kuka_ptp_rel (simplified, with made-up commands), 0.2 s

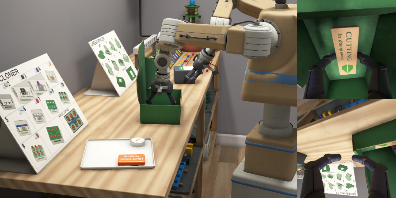R joints 114 4 -120 118 -70 -23 117, 432 -131 909, 55 -4 -84, 8 100 0, 24, tips 0 -20 130, 0 20 130. L joints 94 0 -113 67 -61 7 3, 470 62 825, 11 -12 -99, 92 39 5, 49, tips 0 33 146, 0 -32 146. Torso joints 474. Base. Camera -320 1594 1409, 46 -84 -29, -88 -48 0

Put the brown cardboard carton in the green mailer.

R: PTP_REL {A1 -0.01, A2 0.01, A3 0.00, A4 -0.03, A5 0.02, A6 0.01, A7 -0.05}
R: GRIP(23.7)
L: GRIP(51.0)
L: SET_thumb({thumb_x 0.0, thumb_y 4.9, thumb_z 0.3})
L: SET_index({index_x 0.0, index_y -6.5, index_z 0.5})
